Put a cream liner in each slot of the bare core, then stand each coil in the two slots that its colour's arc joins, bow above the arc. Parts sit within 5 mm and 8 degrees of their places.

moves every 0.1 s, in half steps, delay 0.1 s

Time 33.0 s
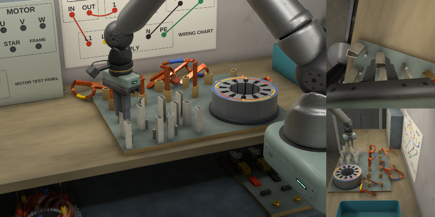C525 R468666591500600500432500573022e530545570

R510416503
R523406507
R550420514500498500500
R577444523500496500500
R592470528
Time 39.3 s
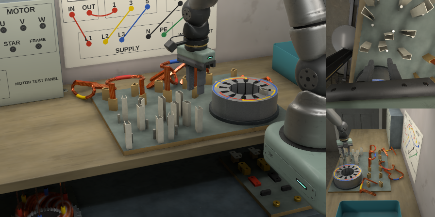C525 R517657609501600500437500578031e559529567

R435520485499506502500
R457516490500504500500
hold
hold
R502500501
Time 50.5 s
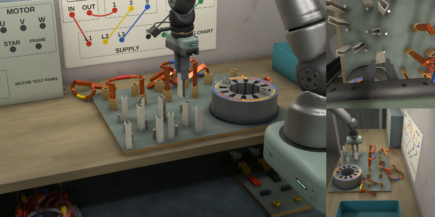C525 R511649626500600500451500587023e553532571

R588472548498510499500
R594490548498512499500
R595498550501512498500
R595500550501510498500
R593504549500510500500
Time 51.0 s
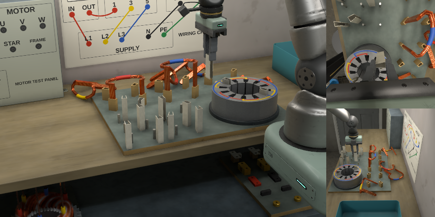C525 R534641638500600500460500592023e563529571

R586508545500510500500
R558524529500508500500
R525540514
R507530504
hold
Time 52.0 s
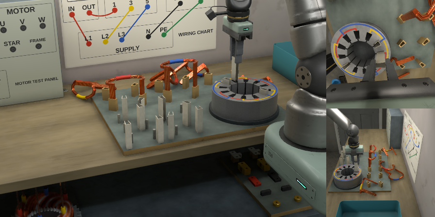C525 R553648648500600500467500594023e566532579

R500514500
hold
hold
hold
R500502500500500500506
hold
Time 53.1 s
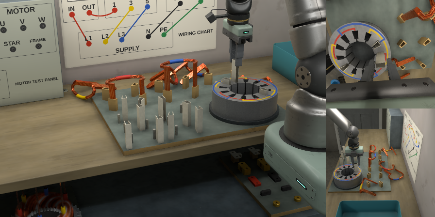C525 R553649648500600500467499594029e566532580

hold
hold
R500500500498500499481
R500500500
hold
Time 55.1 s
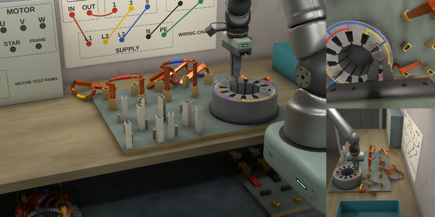C525 R553660648500600499467500594009e564536586

R468466481500496500500
R436476464500494500500
R412490452500492500500
R406500446500492500500
R404508446500492500500
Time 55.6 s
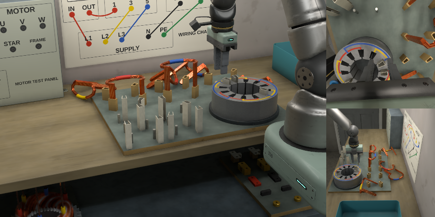C525 R538653640500600500463500593032e561533578

R402508445500492500500
R402506445500492500500
R402508445500490500500
R404512446500490500500
R407518449500492500500
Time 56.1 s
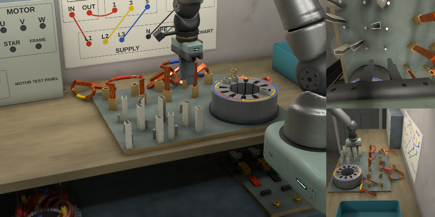C525 R511656624500600500455500589032e551534573

R421522457500494500500
R441522468499494502500
R470514482
R492506493
R500500500
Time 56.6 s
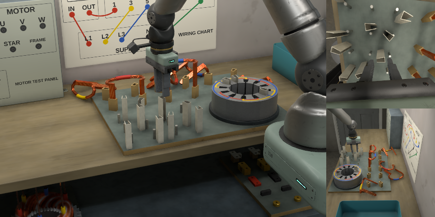C525 R496660615500600500451500587032e541538571

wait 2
R500500500
R500508500
R500520500
R500526500501500498500
R500526500
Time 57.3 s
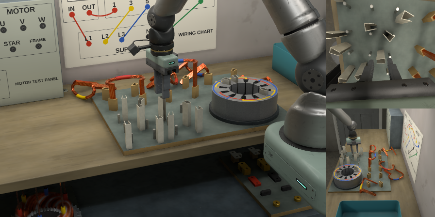C525 R496662616500600500451500587032e541539571

R500520500
R500510500
hold
R500500500
R499500502500500500490
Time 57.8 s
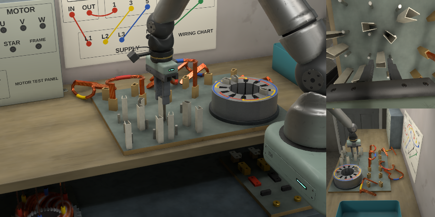C525 R495666616501600500451500587032e538541573

hold
R500500500500500500497
hold
R500484500
R500454500500500500496
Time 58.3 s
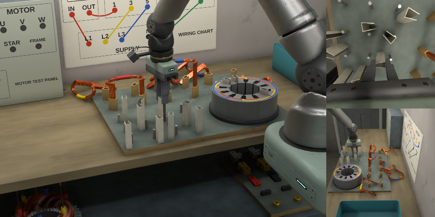C525 R495666616501600500451500587022e538541573

R506424502500504500508
R515406507500514500500
R534412518500522500500
R562432531500526500500
R583458542500526500500
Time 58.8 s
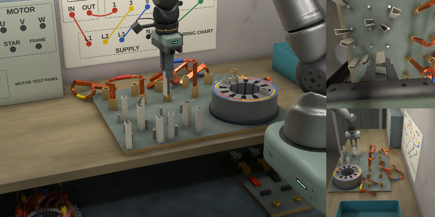C525 R501645618500600501461500592022e548532566

R593480545498526499500
R596494546498526499500
R596500548500528500500
R598500549501528498500
R596500548501526498500
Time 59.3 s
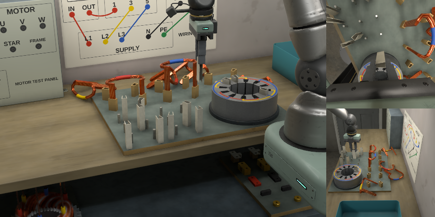C525 R527641631500600500487500599022e559528566

R596500548500526500500
R596500548500526500500
R596502548501526498500
R593504545501526498500
R573516534502520501500
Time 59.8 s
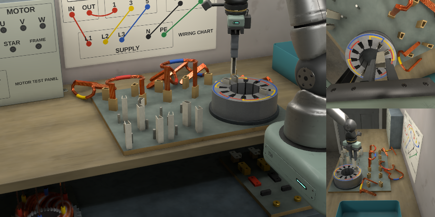C525 R553641644500600500512500599022e565529572

R542534520502510501500
R516536507
R503518503
R500504500500500500500
hold
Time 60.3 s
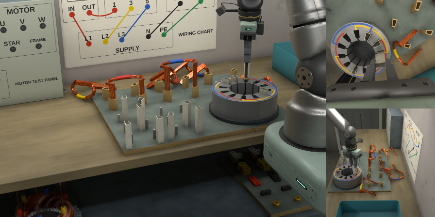C525 R561647648500600500519500598022e566531578

hold
R498502499
R497504501498500499500
R499510502
R500514500
R501510498
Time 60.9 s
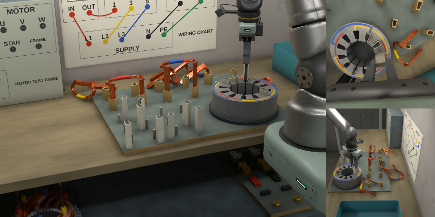C525 R561649648501600499519501598022e565532579

hold
hold
R500500500500500500510
R500500500500500500506
hold
hold
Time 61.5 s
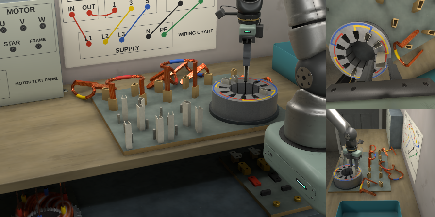C525 R561650648500600499519500598028e565532580

R500498500
R500482500
R500466500
R500474500
hold
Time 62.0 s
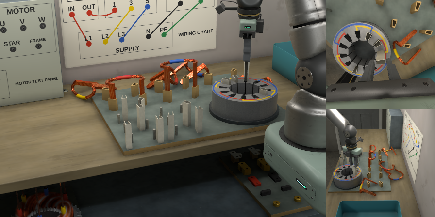C525 R561645648500600500519500598028e566531578

R500502500500500500500
R500502500500500500481
hold
R500500500
hold
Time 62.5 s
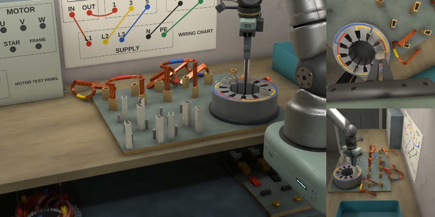C525 R561645648500600500519500598009e566531577

R500506500
R500536500
R500564500
R500570500
R500562500
R501540498
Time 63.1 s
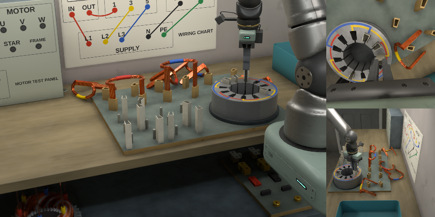C525 R561656648500600500519500598009e563535583

R501518498
R500490500
R496476494500500500523
R478468472502492501500
R455472443500482500500
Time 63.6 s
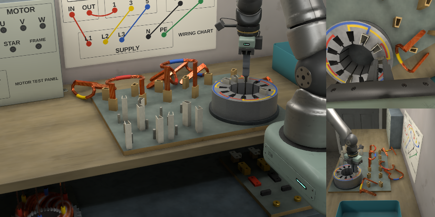C525 R561658648500600500519500598024e563535584

R438486425500476500500
R432498417500476500500
R432502412500476500500
R431502414498474499500
R431502414498474499500
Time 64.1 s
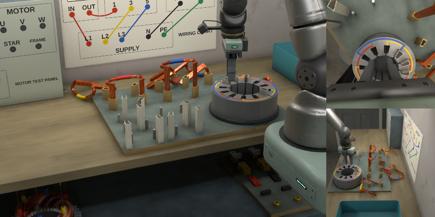C525 R545655628500600500498500600032e562529570

R431504414500476500500
R431510414499476502500
R434516418499476502500
R445520431500480500500
R459522446500484500500
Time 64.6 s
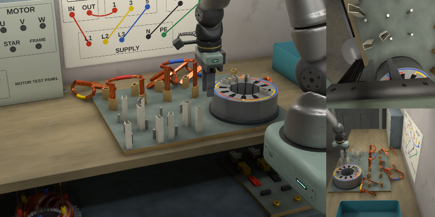C525 R526657605500600500475500597032e559527560

R478514470
R492504491
hold
hold
hold
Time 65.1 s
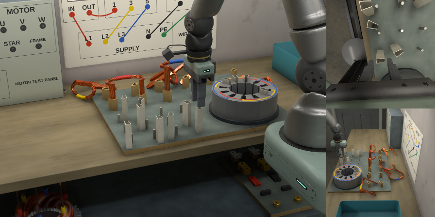C525 R521660597500600500468500595032e556527559

hold
R502514501498498499500
R502526501
R500530500500500500500
R501524498
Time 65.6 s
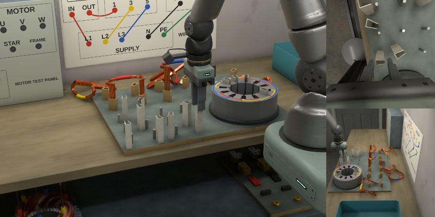C525 R521664597501600500467501594032e554529561

R501514498
hold
hold
R500500500500500500490
hold
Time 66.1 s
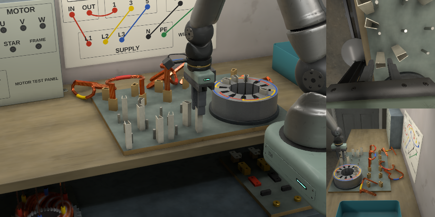C525 R521666597500600500467500594029e552530563

hold
R500500500500500500497
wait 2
R500496500500500500496
R500470500500500500508
R501440503
R509418505
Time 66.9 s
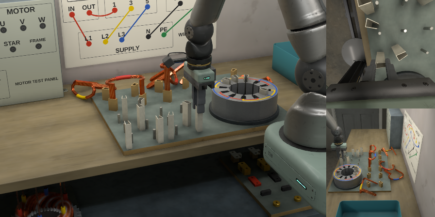C525 R521664597500600500467500594022e554529561

R520410509
R544420519
R568442531
R584468540
R591486542
